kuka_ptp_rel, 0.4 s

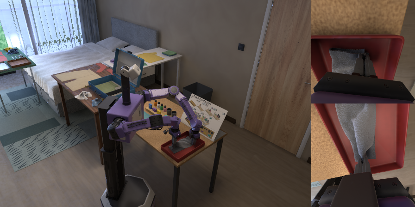R joints 112 -8 56 88 -43 -67 45, 412 96 903, 0 0 -100, 80 -60 0, 4. L joints 102 29 48 79 -51 -71 -73, 559 211 843, -4 5 -100, 72 -70 -6, 7. Torso joints 774. Base. Camera 714 -1452 2207, -25 82 -51, 96 29 1

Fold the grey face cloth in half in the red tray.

R: PTP_REL {A1 1.49, A2 1.59, A3 0.56, A4 1.57, A5 0.64, A6 -0.73, A7 -0.82}
R: GRIP(1.1)
L: PTP_REL {A1 2.94, A2 2.37, A3 -0.50, A4 3.81, A5 -0.51, A6 0.89, A7 1.91}
L: GRIP(4.6)
